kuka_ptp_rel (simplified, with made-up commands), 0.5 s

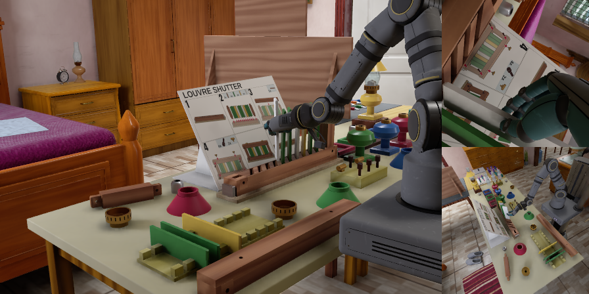R joints 50 24 36 129 -4 -40 -86, 548 -140 160, 61 -68 -41, 76 65 3, 3, tips 12 31 104, 20 46 106, 5 47 105. Torso joints 519. Base. Camera -262 1008 479, 64 -72 -25, -75 -66 -3

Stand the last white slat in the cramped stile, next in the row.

PTP_REL {A1 -0.93, A2 4.61, A3 -1.15, A4 -0.43, A5 -1.24, A6 -5.04, A7 -0.83}
GRIP(0.0)
